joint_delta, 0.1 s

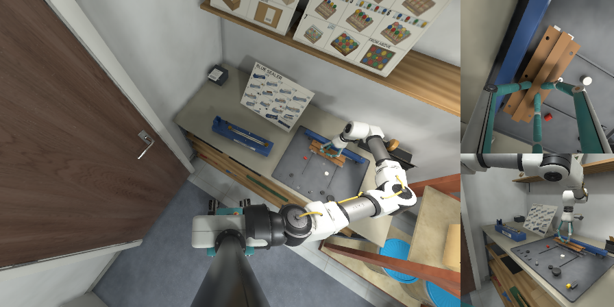R joints 70 82 -88 70 -87 71 23, 442 -628 58, 0 0 -100, -81 58 0, 21, tips 0 -21 199, 13 8 198, -13 8 198. Torso joints 404. Base. Camera 43 -15 1103, 36 0 -93, -3 -100 -1

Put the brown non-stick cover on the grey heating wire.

R513501509542481520544485t500511497i499492499m502491498 B500500500
